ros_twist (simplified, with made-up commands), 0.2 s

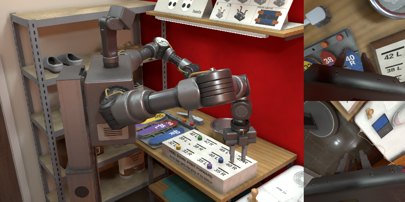R 503 -280 1025, 0 0 -100, 100 0 0, 32. L 459 442 853, -2 0 -100, -8 -100 0, 44. Base. Camera 121 -1336 1722, 6 92 -39, 100 -8 -4

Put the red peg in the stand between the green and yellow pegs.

right_twist: {linear: {x: 0.000, y: 0.000, z: 0.000}, angular: {x: 0.00, y: 0.00, z: 0.00}}
right_gripper: {position: 0.032}
left_twist: {linear: {x: 0.063, y: 0.163, z: -0.071}, angular: {x: -0.01, y: -0.07, z: 0.16}}
left_gripper: {position: 0.044}
cmd_vel: {linear: {x: 0.000, y: 0.000}, angular: {z: 0.00}}
